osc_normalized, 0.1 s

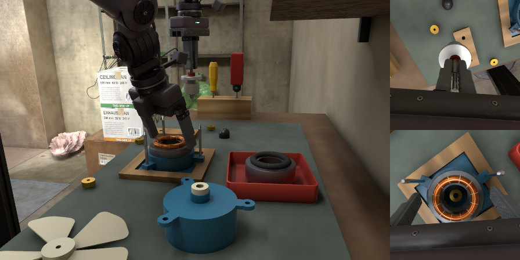R 460 6 927, 17 30 -94, 87 -50 0, 108. L 457 230 1060, 0 0 -100, -42 -91 0, 9. Base. Camera 656 -604 1131, -22 93 -29, 98 22 -3

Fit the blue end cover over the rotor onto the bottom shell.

[0.016, -0.034, 0.046, -0.014, 0.014, 0.046, -0.24, 0.002, -0.146, -0.003, 0.000, 0.000, 0.000, 1.00, 0.000, 0.000, 0.000]
